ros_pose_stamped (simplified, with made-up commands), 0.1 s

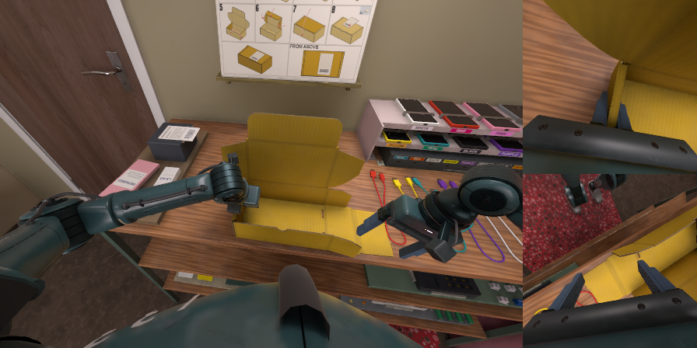R 363 -223 92, 6 31 -95, 22 92 31, 95. L 470 116 29, 44 -1 -90, -1 -100 0, 10. Base. Head 8 45. Camera 109 11 518, 70 10 -71, 14 -99 0
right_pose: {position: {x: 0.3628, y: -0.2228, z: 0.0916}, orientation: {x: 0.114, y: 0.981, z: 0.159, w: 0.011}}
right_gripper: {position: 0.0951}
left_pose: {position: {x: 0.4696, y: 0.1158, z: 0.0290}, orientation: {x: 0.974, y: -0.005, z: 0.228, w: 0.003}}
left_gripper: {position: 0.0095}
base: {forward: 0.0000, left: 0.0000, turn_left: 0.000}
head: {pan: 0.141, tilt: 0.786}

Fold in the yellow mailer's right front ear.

right_pose: {position: {x: 0.3410, y: -0.2169, z: 0.0887}, orientation: {x: 0.063, y: 0.989, z: 0.124, w: 0.058}}
left_pose: {position: {x: 0.4690, y: 0.1177, z: 0.0240}, orientation: {x: 0.975, y: -0.005, z: 0.220, w: 0.002}}
left_gripper: {position: 0.0005}
base: {forward: 0.0000, left: -0.0002, turn_left: 0.000}
head: {pan: 0.143, tilt: 0.786}
